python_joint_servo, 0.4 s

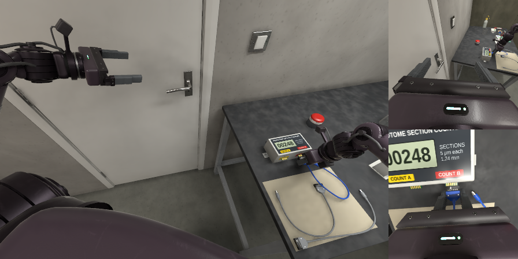R joints 65 41 -77 60 -64 -9 -112, 617 -283 27, 20 14 -97, 56 -83 0, 31. L joints -22 58 58 117 -66 19 -119, 477 375 403, 77 -55 -31, -61 -78 -12, 110. Torso joints 812. Base. Camera 123 28 668, 58 24 -78, 37 -93 0
right.servo_j([1.138, 0.707, -1.341, 1.042, -1.109, -0.158, -1.947])
right.gripper.move(0.031)
left.servo_j([-0.385, 1.005, 1.004, 2.050, -1.145, 0.330, -2.078])
left.gripper.move(0.110)
torso.move(0.812)
base.move(0.000, 0.000, 0.000)

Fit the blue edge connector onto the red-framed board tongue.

right.servo_j([1.151, 0.655, -1.344, 0.970, -1.089, -0.142, -1.969])
right.gripper.move(0.000)
left.servo_j([-0.383, 1.014, 0.990, 2.039, -1.136, 0.330, -2.079])
